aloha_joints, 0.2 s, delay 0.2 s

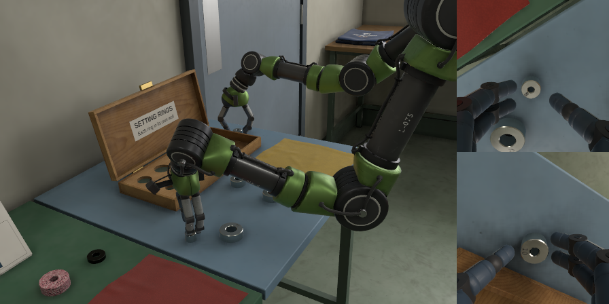R joints -2 41 56 23 -64 143, 758 -161 23, 0 0 -100, -82 -57 0, 40, tips 0 -29 146, 12 28 146, -12 28 146. L joints 29 13 104 35 -95 127, 531 396 46, 0 0 -100, 82 -57 0, 36, tips 0 27 146, 12 -26 147, -12 -26 147. Torso joints 582. Base. Camera -41 1047 625, 52 -74 -43, -83 -55 -6
[0.504, 0.232, 1.817, 0.619, -1.666, 2.211, 0.29, 0.000, 0.027, 0.146, 0.012, -0.026, 0.147, -0.012, -0.026, 0.147, -0.031, 0.713, 0.979, 0.404, -1.115, 2.492, 0.32, 0.000, -0.029, 0.146, 0.012, 0.028, 0.146, -0.012, 0.028, 0.146, 0.582, 0.000, 0.000, 0.000]

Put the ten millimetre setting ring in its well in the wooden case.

[0.504, 0.232, 1.816, 0.619, -1.666, 2.211, 0.29, 0.000, 0.028, 0.146, 0.012, -0.026, 0.146, -0.012, -0.026, 0.146, -0.031, 0.711, 0.979, 0.405, -1.112, 2.490, 0.25, 0.000, -0.024, 0.146, 0.012, 0.024, 0.146, -0.012, 0.024, 0.146, 0.582, 0.000, 0.000, 0.000]
